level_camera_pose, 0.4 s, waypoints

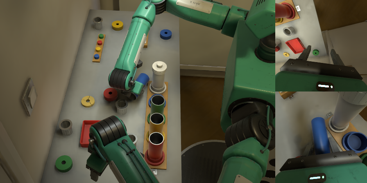R -1 1053 913, 27 82 50, 88 0 -47, 51. L -99 875 453, -15 99 8, -48 0 -88, 71. Camera 1085, 1 76 65, 100 -1 0
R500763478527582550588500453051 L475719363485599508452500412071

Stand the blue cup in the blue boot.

R499746482517591537585505448045
